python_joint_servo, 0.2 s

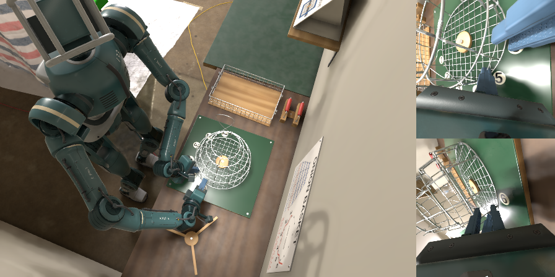R joints 79 38 -126 67 4 51 -21, 506 -136 63, 1 87 -48, -20 -47 -86, 22. L joints 63 -19 -103 57 39 -98 61, 455 -82 39, 46 44 -77, -24 -77 -58, 0. Torso joints 467. Base. Camera 619 -480 1297, -12 40 -91, 94 35 3
right.servo_j([1.381, 0.663, -2.193, 1.169, 0.068, 0.882, -0.369])
right.gripper.move(0.022)
left.servo_j([1.106, -0.339, -1.801, 0.998, 0.680, -1.714, 1.070])
left.gripper.move(0.000)
torso.move(0.467)
base.move(0.000, 0.000, 0.000)

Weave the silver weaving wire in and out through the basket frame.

right.servo_j([1.374, 0.649, -2.191, 1.151, 0.067, 0.892, -0.370])
right.gripper.move(0.019)
left.servo_j([1.108, -0.341, -1.803, 0.988, 0.670, -1.698, 1.066])
